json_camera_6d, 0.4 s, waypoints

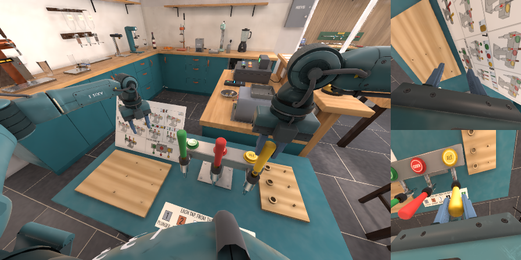R 187 57 345, 0 77 64, 96 18 -22, 28. L -248 -8 603, 0 77 64, 80 -39 46, 54. Base. Head 11 40. Camera 592, 0 -77 -64
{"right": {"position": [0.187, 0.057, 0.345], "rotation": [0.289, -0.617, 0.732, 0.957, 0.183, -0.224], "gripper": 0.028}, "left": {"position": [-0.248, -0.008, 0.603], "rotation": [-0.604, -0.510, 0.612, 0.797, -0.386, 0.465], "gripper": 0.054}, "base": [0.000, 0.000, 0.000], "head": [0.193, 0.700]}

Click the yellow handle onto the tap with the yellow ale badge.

{"right": {"position": [0.187, 0.066, 0.353], "rotation": [0.289, -0.617, 0.732, 0.957, 0.183, -0.224], "gripper": 0.000}, "left": {"position": [-0.248, -0.008, 0.602], "rotation": [-0.604, -0.510, 0.612, 0.797, -0.386, 0.465], "gripper": 0.054}, "base": [0.000, 0.000, 0.000], "head": [0.192, 0.699]}
